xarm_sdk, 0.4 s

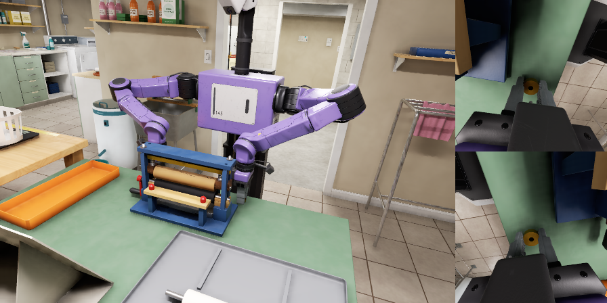R 366 -211 24, 0 0 -100, 100 7 0, 27. L 348 139 18, 0 0 -100, -100 -6 0, 27. Base. Camera 1192 385 586, -86 -32 -40, -37 93 6
right.set_servo_cartesian([366.5, -210.7, 24.0, 179.9, 0.0, 93.8])
right.set_gripper_position(243)
left.set_servo_cartesian([347.6, 139.2, 18.2, -180.0, 0.2, -86.5])
left.set_gripper_position(244)
base.move(0.0, 0.0, 0.0)

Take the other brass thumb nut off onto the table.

right.set_servo_cartesian([367.1, -211.3, 18.1, 179.9, 0.0, 93.8])
right.set_gripper_position(163)
left.set_servo_cartesian([347.3, 140.0, 17.5, -180.0, 0.2, -86.4])
left.set_gripper_position(162)
